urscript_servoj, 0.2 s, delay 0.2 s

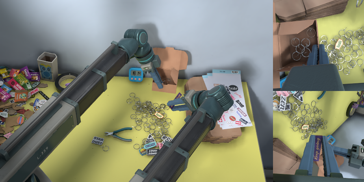R joints -12 99 129 45 -85 -6, 651 130 909, -6 71 -71, -24 68 70, 15. L joints 16 129 110 23 -81 -69, 726 266 860, 25 -33 -91, -79 -62 1, 2. Torso joints 588. Camera -84 -467 1996, 46 50 -73, 74 -67 1
servoj([-0.2116, 0.099, 0.129, 0.7835, -1.4778, -0.0983]) # right
rq_move(208) # right
servoj([0.2759, 0.129, 0.110, 0.4022, -1.4158, -1.2100]) # left
rq_move(247) # left
set_torso([0.588])

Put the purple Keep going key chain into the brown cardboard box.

servoj([-0.2021, 0.110, 0.140, 0.9981, -1.4591, 0.3607]) # right
rq_move(217) # right
servoj([0.2762, 0.128, 0.110, 0.4026, -1.4149, -1.2107]) # left
rq_move(241) # left
